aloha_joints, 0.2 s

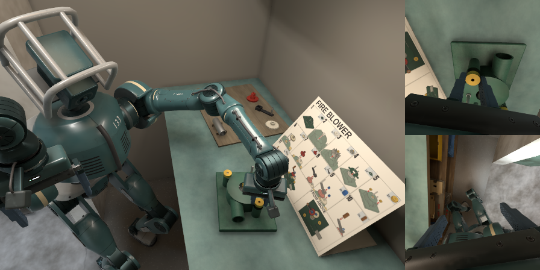R joints 151 52 -100 110 -40 112 -94, 277 -221 303, -1 0 -100, -35 -94 0, 110. L joints 109 13 -111 53 108 -97 147, 585 159 93, -5 17 -98, -93 -37 -2, 27. Torso joints 252. Base. Camera 670 -288 733, -41 62 -67, 83 55 1
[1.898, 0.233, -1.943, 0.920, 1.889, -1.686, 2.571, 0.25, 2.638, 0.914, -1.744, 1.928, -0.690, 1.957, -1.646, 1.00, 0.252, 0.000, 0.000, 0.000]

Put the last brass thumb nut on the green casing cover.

[1.892, 0.234, -1.944, 0.923, 1.886, -1.681, 2.573, 0.00, 2.637, 0.914, -1.744, 1.928, -0.690, 1.956, -1.646, 1.00, 0.252, 0.000, 0.000, 0.000]
